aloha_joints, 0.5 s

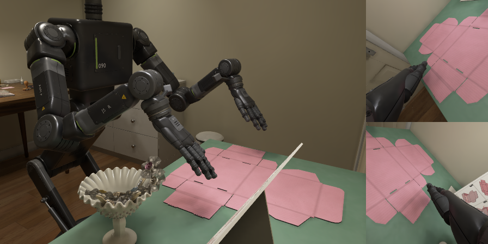R joints 38 23 -15 97 29 -97 6, 528 -238 886, -16 -3 -99, 96 20 -17, 29, tips 56 104 74, 26 141 100, 5 154 102, -18 145 97, -40 123 85. L joints 36 16 -9 97 23 -100 1, 527 234 887, -17 3 -99, -96 20 17, 28, tips 55 -104 74, 26 -141 101, 4 -154 102, -17 -145 98, -40 -121 88. Torso joints 298. Base. Camera 883 -808 1209, -48 83 -29, 86 51 3
[0.637, 0.285, -0.155, 1.686, 0.401, -1.750, 0.016, 0.29, 0.055, -0.104, 0.074, 0.026, -0.141, 0.101, 0.004, -0.154, 0.102, -0.017, -0.145, 0.098, -0.040, -0.121, 0.088, 0.656, 0.395, -0.259, 1.684, 0.514, -1.694, 0.113, 0.30, 0.056, 0.104, 0.074, 0.026, 0.141, 0.100, 0.005, 0.154, 0.102, -0.018, 0.145, 0.097, -0.040, 0.123, 0.085, 0.298, 0.000, 0.000, 0.000]

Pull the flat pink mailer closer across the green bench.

[0.574, 0.260, -0.185, 1.445, 0.365, -1.459, -0.051, 0.30, 0.055, -0.104, 0.074, 0.027, -0.143, 0.097, 0.005, -0.153, 0.102, -0.017, -0.145, 0.098, -0.041, -0.124, 0.084, 0.602, 0.345, -0.308, 1.435, 0.457, -1.423, 0.043, 0.30, 0.056, 0.104, 0.074, 0.027, 0.143, 0.097, 0.005, 0.153, 0.102, -0.018, 0.145, 0.097, -0.040, 0.123, 0.085, 0.297, 0.000, 0.000, 0.000]
